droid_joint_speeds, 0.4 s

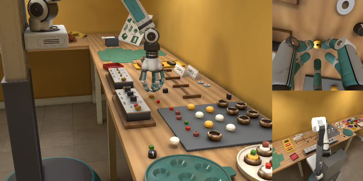R joints 29 49 98 -7 32 22, 535 -283 51, -2 -7 -100, 70 -72 4, 36, tips 0 -26 147, 25 -8 146, 15 21 147, -15 21 146, -24 -8 146. Torso joints 771. Base. Camera 86 -1639 528, 25 91 -32, 96 -27 -1

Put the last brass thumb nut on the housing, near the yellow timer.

[0.00, 0.02, 0.00, 0.00, -0.02, -0.01, 0.77, 0.000, 0.000, 0.000, 0.000, 0.000, 0.000, 0.000, 0.000, 0.000, 0.000, 0.000, 0.000, 0.000, 0.000, 0.000, 0.000, 0.000, 0.000, 0.000]
